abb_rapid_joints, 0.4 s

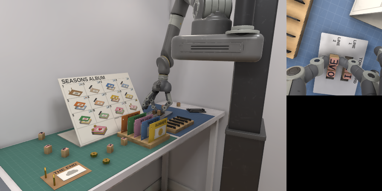R joints 59 59 15 118 -30 14 -32, 362 -240 854, 1 18 -98, 100 9 3, 17, tips 0 -22 175, 30 95 176, 0 18 177, -30 98 175. Torso joints 956. Base. Camera -97 837 1176, 46 -87 -20, -88 -47 1
MoveAbsJ [58.6,59.3,14.9,118.2,-30.5,14.3,-32.3], vmax, fine, tool0;
g_MoveTo 16.9;
Set_thumb [0.0,-21.9,175.3];
Set_index [30.3,95.2,176.3];
Set_middle [0.0,18.2,177.3];
Set_ring [-30.3,98.1,175.3];
Set_torso [956.0];
Set_base [0.0,0.0,0.0];

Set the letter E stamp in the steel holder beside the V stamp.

MoveAbsJ [58.0,60.8,14.2,117.2,-30.4,13.2,-31.9], vmax, fine, tool0;
g_MoveTo 2.0;
Set_thumb [0.0,-11.3,171.5];
Set_index [30.3,95.9,175.7];
Set_middle [0.0,2.1,170.7];
Set_ring [-30.3,98.3,175.2];
